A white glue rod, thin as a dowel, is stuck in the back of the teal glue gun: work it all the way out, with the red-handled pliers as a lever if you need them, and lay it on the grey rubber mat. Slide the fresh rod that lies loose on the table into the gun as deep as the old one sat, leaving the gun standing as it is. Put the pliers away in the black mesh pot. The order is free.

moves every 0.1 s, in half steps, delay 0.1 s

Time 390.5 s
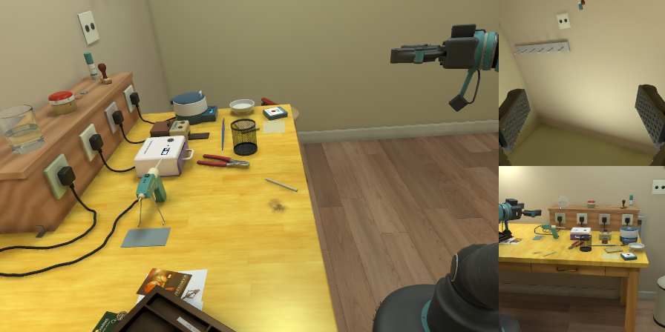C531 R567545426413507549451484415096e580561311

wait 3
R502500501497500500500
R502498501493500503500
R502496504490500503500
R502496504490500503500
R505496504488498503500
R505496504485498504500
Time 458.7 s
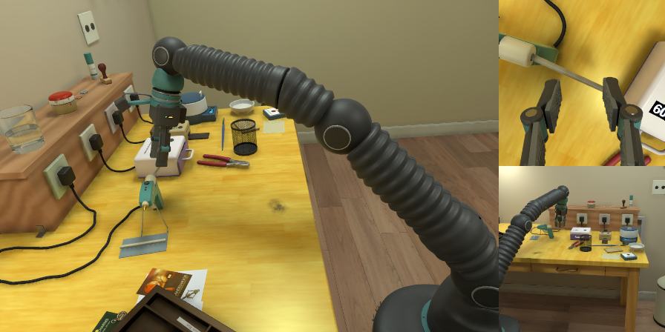C531 R436594427471594485446497584040e538568399

R504496495516466512500
R502496494516466512500
R501496491516468512500
R503494492516468512500
R503496492517468510500
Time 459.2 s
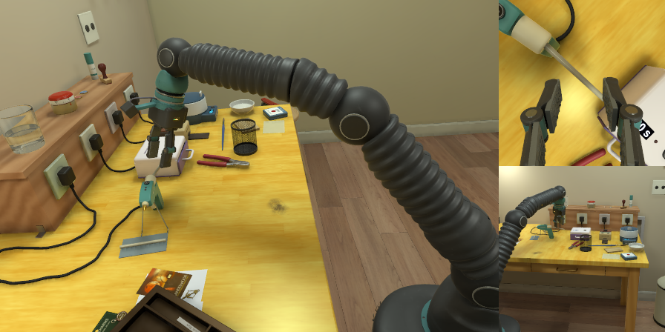C531 R437594425465593489425479562040e545562395

R502498494517466510500
R502496494516466512500
R504496495516468512500
R504496495516468512500
R502496494516468509500
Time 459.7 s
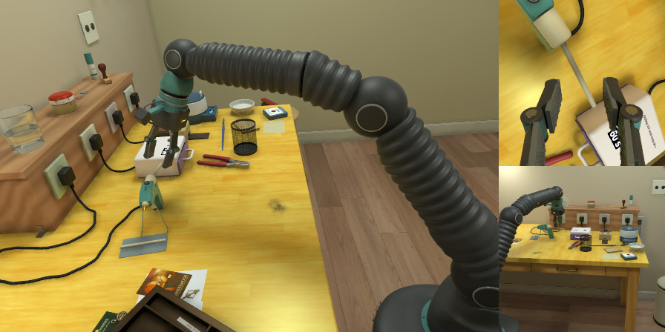C531 R437593423459591491413463533040e550557393

R502496494516466509500
R503496492516466512500
R503496492516468512500
R502496494515470511500
R501498496511478508500
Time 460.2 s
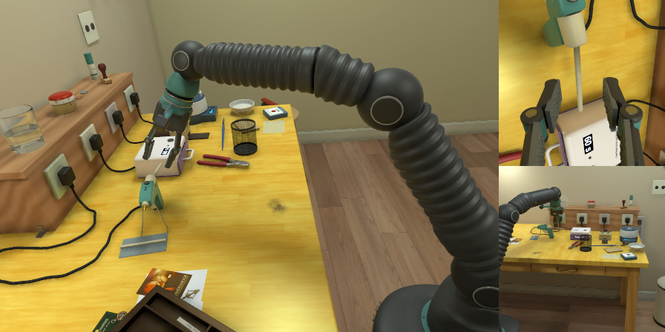C531 R438592422453588491412453500040e554554391

R502498497506486505500
R501500498503492502500
hold
hold
hold
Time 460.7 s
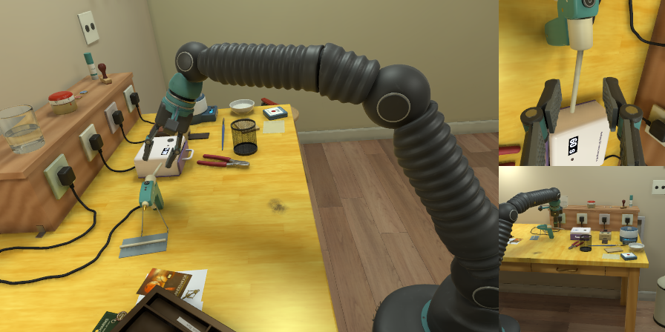C531 R438592421451586490414450489040e555553391

R498506499496504499480
R497512498488508499500
R494522495481512499500
R490528493480514498500
R487528493484510498500
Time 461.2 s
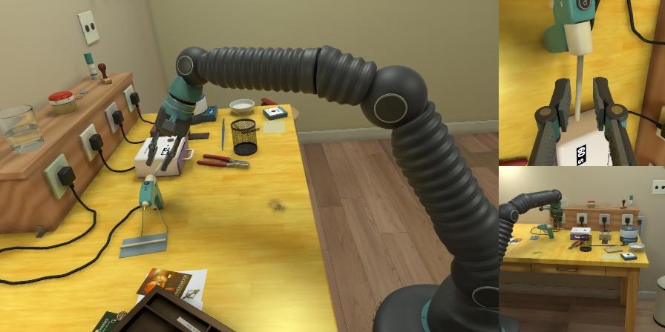C531 R437596420451586485413450502020e554555392

R489522495490506500500
R492514497
R495510496
hold
hold
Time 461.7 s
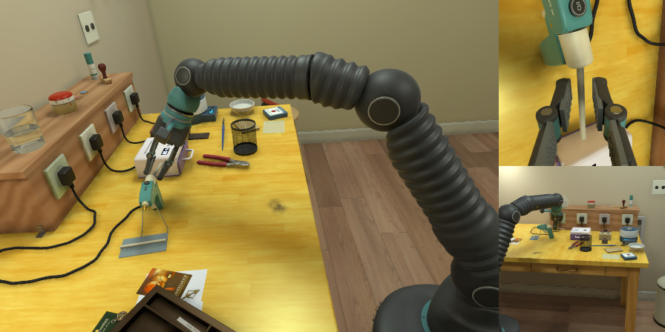C531 R435600419450585482413451506020e553555392

hold
R500500500498500499480
hold
hold
hold
hold
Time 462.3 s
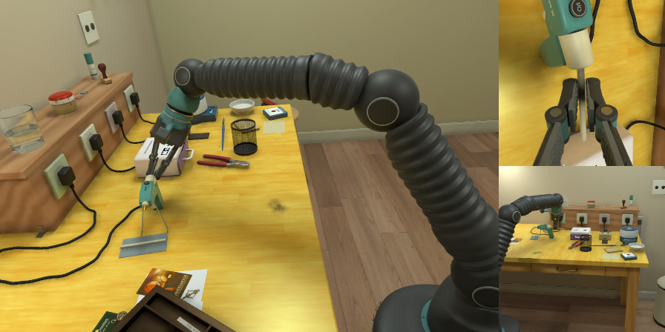C531 R435600419451585481413451507005e552556393

hold
R500498503503500500500
R500498503507500500500
R501496506510500503500
R501496508512500501500
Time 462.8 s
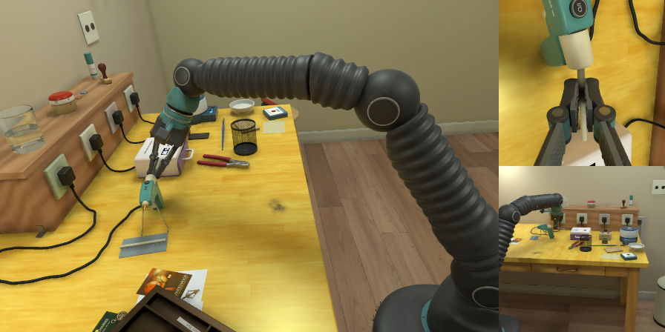C531 R435599420450585485413450505005e553555392

R502496511512500501500
R501496513512500501500
R501496516512498501500
R503498517510498500500
R503496517512500501500
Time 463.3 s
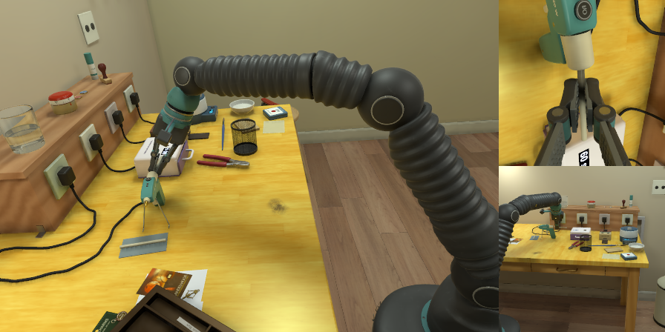C531 R435599423450586492413450499005e553555391

R501496516512500501500
R501496513510500500500
R501500513
R502500511
R501500508
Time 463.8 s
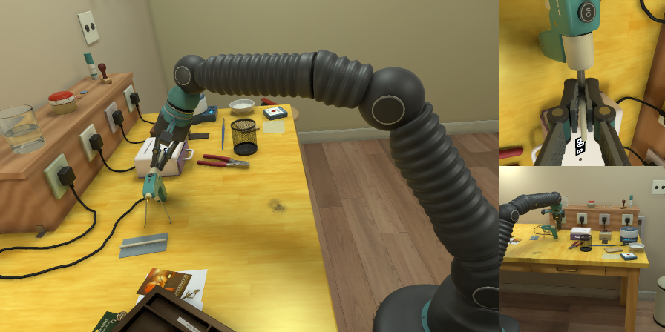C531 R435598427450587498414450496005e554555392

hold
hold
R500498500506500502500
R500496500513500502500
R501494498519500501500
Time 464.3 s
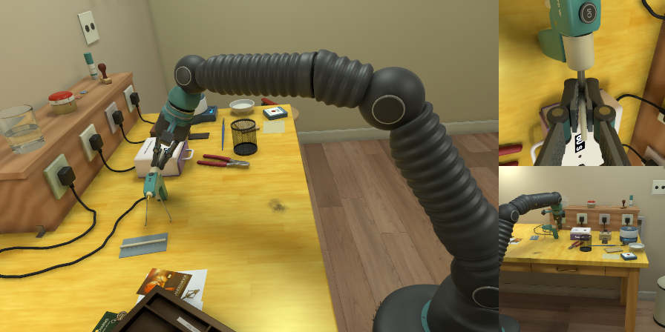C531 R435598427449586502414449494005e554554391

R500494497520498500500
R500496497520498500500
R501498498517500500518
R501496498
hold
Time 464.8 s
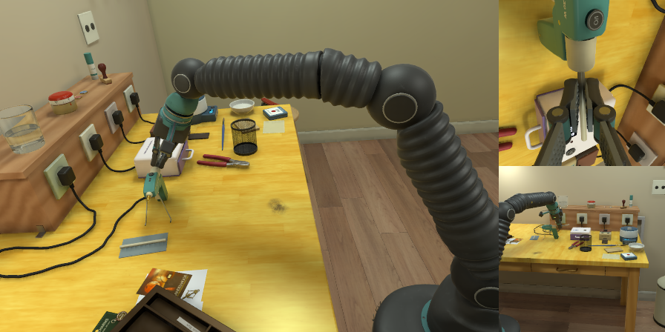C531 R435597427449585514414451486005e556552387

R500500500
hold
hold
R500500500500500500536
R503494500497504500500
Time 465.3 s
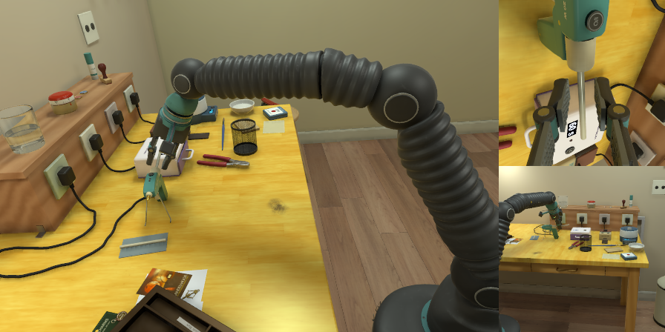C531 R435597427449585514414451486032e556552387

R507490497496510499540
R511484498490518500540
R510482500486526499528
R506484502481532499500
R502492504480532498500
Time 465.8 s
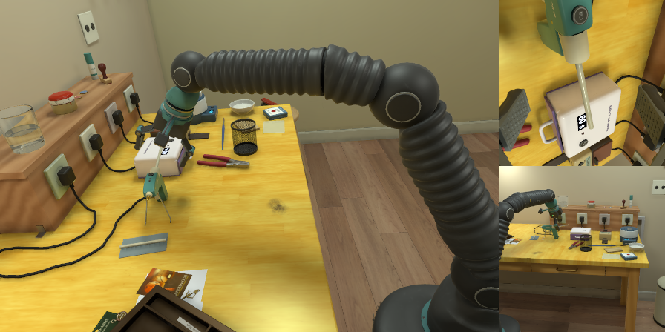C531 R437593426452587514413451507096e556552387

R499498504480532498500
R499500504481534499500
R499498504480534500500
R498498506480534500500
R498500506480534498500
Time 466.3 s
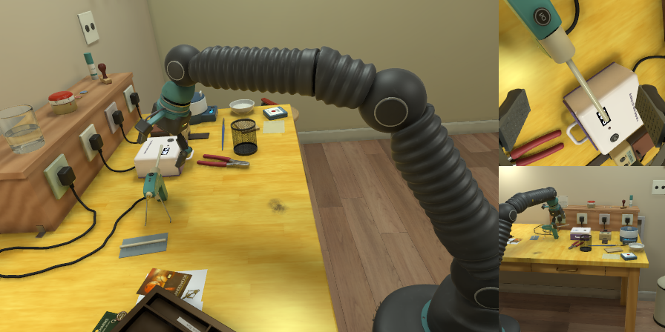C531 R437593428457589512420456542096e552555389

R499500504480532498500
R498500506481532499500
R498500506481534499500
R498500506481534499500
R500500507480534500500
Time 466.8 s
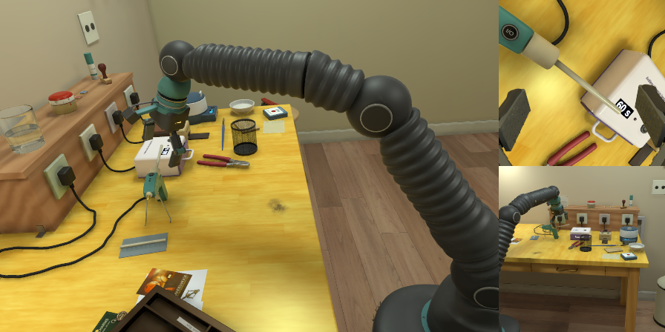C531 R437593429461592508437467571096e548558392

R499500504478532499500
R499500504478532499500
R499502504480532498500
R499502504481534499500
R498502506481534499500
